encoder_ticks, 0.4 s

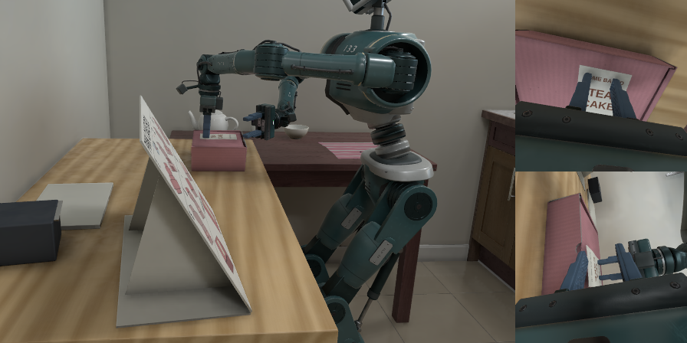R joints 63 67 -110 134 -70 -35 35, 384 -92 104, 68 73 -6, 2 6 100, 43. L joints 93 -7 -99 58 95 -82 62, 513 -90 86, 5 -1 -100, -5 -100 1, 30. Torso joints 385. Base. Camera 532 1420 405, -12 -95 -28, -99 11 3
2765,2811,795,3571,1247,1650,2442,43,3106,1969,921,2707,3129,1116,2753,30,385,0,0,2048

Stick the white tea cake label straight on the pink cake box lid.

2735,2814,781,3571,1229,1644,2438,44,3101,1970,917,2705,3125,1123,2750,30,386,0,0,2048
